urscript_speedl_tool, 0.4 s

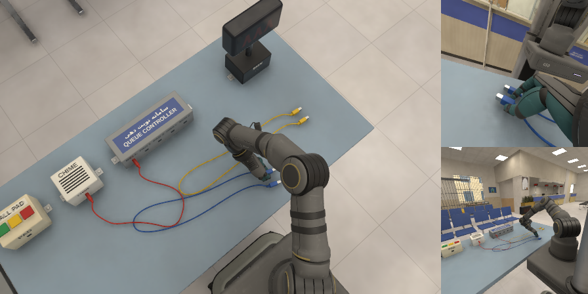R 147 1162 345, 45 89 8, 34 -8 -94, 3, tips 13 28 104, 14 50 105, 5 37 58. Base. Camera 1183, 0 94 35, 100 0 0

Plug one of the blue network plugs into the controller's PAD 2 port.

speedl(in_tool([0.028, 0.009, -0.079, 0.00, 0.00, 0.00]), a=5)
rq_move(255)
set_thumb([0.000, 0.000, 0.000])
set_index([0.000, 0.000, 0.000])
set_middle([0.000, 0.000, 0.000])
set_base([0.000, 0.000, 0.000])
